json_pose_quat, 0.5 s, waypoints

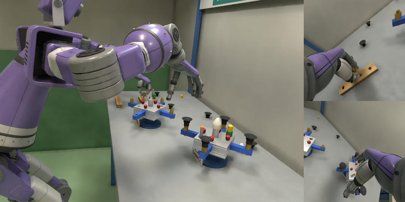R 433 -369 251, 0 0 -100, 100 0 0, 96, tips 15 -12 123, 21 106 124, 4 106 125, -13 107 122. L 645 227 68, 0 0 -100, -91 41 0, 10, tips 15 -33 124, 24 -58 126, 6 -57 125, -10 -40 59. Base. Camera -81 -939 468, 53 79 -31, 84 -54 6
{"right": {"position": [0.433, -0.369, 0.251], "rotation": [0.000, -0.707, -0.707, -0.001], "gripper": 0.096, "thumb": [0.015, -0.012, 0.123], "index": [0.021, 0.106, 0.124], "middle": [0.004, 0.106, 0.125], "ring": [-0.013, 0.107, 0.122]}, "left": {"position": [0.645, 0.227, 0.068], "rotation": [0.000, -0.543, 0.840, -0.001], "gripper": 0.010, "thumb": [0.015, -0.033, 0.124], "index": [0.024, -0.058, 0.126], "middle": [0.006, -0.057, 0.125], "ring": [-0.010, -0.040, 0.059]}, "base": [0.000, 0.000, 0.000]}

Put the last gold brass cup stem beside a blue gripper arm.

{"left": {"position": [0.597, 0.160, 0.139], "rotation": [0.001, -0.539, 0.842, -0.001], "gripper": 0.000, "thumb": [0.017, -0.046, 0.120], "index": [0.022, -0.050, 0.123], "middle": [0.006, -0.051, 0.122], "ring": [-0.010, -0.041, 0.057]}}
